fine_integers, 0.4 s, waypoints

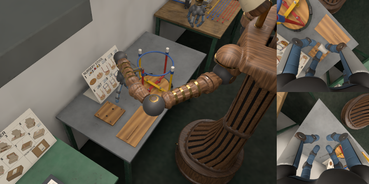R 539 -473 389, 0 0 -100, 4 100 0, 40, tips 0 -30 179, 30 0 179, 0 30 179, -30 0 179. L 614 384 329, -14 -13 -98, -99 6 13, 19, tips 0 24 181, 44 0 179, 0 -15 181, -139 0 161. Base. Camera -38 1306 1579, 35 -55 -75, -84 -54 1
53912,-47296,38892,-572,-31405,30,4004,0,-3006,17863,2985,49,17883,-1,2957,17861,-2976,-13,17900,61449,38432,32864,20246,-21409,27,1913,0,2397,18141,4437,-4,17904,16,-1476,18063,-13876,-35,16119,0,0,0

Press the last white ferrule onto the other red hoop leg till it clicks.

53919,-47324,38871,-572,-31409,21,4025,0,-3020,17867,3020,47,17898,-1,2972,17898,-3011,-13,17915,61282,39032,35203,20197,-21375,-36,473,0,1942,17955,4405,-4,17893,4,-698,17685,-14008,-36,16005,-7,5,0
